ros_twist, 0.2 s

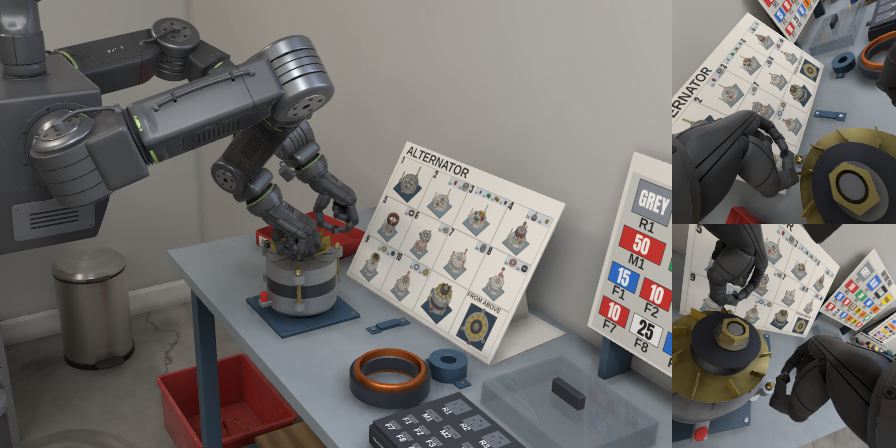R 458 -68 144, 3 5 -100, 83 -56 0, 4, tips 15 27 90, 15 49 92, 5 38 53, -8 35 48, -18 35 43. L 573 3 145, -5 0 -100, -83 56 4, 3, tips 15 -27 90, 17 -48 92, 5 -37 53, -9 -36 47, -18 -35 43. Base. Camera -136 -1307 795, 44 81 -39, 88 -48 0

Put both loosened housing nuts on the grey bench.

right_twist: {linear: {x: -0.026, y: -0.046, z: 0.028}, angular: {x: -0.04, y: 0.02, z: 0.23}}
right_gripper: {position: 0.000}
right_thumb: {thumb_x: 0.000, thumb_y: 0.000, thumb_z: 0.000}
right_index: {index_x: 0.000, index_y: 0.000, index_z: 0.000}
right_middle: {middle_x: 0.000, middle_y: 0.000, middle_z: 0.000}
right_ring: {ring_x: 0.000, ring_y: 0.000, ring_z: 0.000}
right_little: {little_x: 0.000, little_y: 0.000, little_z: 0.000}
left_twist: {linear: {x: -0.027, y: 0.085, z: 0.039}, angular: {x: 0.02, y: -0.06, z: -0.18}}
left_gripper: {position: 0.000}
left_thumb: {thumb_x: 0.000, thumb_y: 0.000, thumb_z: 0.000}
left_index: {index_x: 0.000, index_y: 0.000, index_z: 0.000}
left_middle: {middle_x: 0.000, middle_y: 0.000, middle_z: 0.000}
left_ring: {ring_x: 0.000, ring_y: 0.000, ring_z: 0.000}
left_little: {little_x: 0.000, little_y: 0.000, little_z: 0.000}
cmd_vel: {linear: {x: 0.000, y: 0.000}, angular: {z: 0.00}}
